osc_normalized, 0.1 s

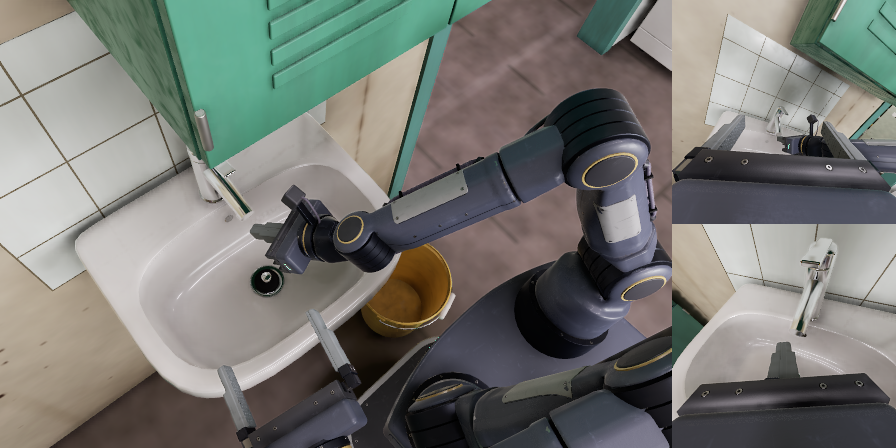R 488 203 1035, 74 29 -61, 38 -93 1, 0. L 276 336 1235, 97 -25 -7, -21 -91 37, 110. Camera 128 414 1862, 31 -34 -89, -67 -74 5

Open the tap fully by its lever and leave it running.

[0.061, -0.008, 0.096, 0.009, -0.012, -0.089, 1.00, 0.000, 0.000, 0.000, 0.000, 0.000, 0.000, -1.00]
